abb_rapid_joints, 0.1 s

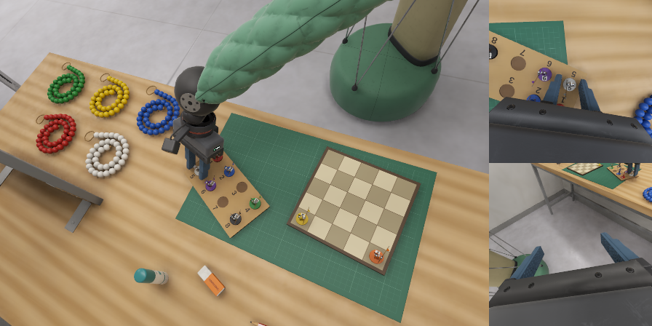R joints 42 27 -24 118 -83 88 -36, 654 -39 144, -12 85 -52, 98 20 8, 110. L joints -57 139 28 81 -83 43 62, 967 530 21, 40 21 -89, 46 -89 0, 33. Torso joints 521. Camera 847 858 607, 2 -45 -89, -92 34 -19
T_ROB_R: MoveAbsJ [41.9,27.2,-24.1,118.1,-83.2,88.4,-36.4], vmax, fine, tool0;
T_ROB_R: g_MoveTo 110.0;
T_ROB_L: MoveAbsJ [-57.2,139.1,28.1,81.1,-83.4,42.8,62.5], vmax, fine, tool0;
T_ROB_L: g_MoveTo 33.4;
Set_torso [521.4];

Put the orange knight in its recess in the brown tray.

T_ROB_R: MoveAbsJ [41.9,27.3,-24.1,118.1,-83.2,88.4,-36.4], vmax, fine, tool0;
T_ROB_L: MoveAbsJ [-56.7,139.0,28.1,81.3,-83.2,43.2,62.3], vmax, fine, tool0;
